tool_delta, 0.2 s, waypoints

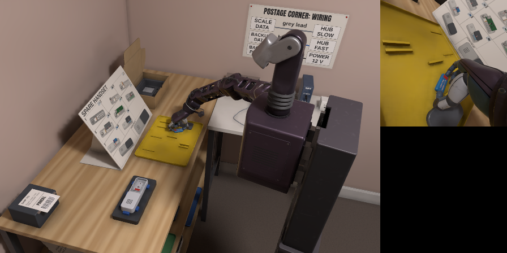R -22 998 1278, 0 100 0, -96 0 -27, 26, tips 13 13 91, 13 66 91, 5 37 57, -8 34 51, -18 33 46. Base. Camera 1003, 2 60 80, 100 -4 0

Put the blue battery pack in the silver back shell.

R500500500500500500485t500508499i501491498m500500499r500500498l500501498 B500500500
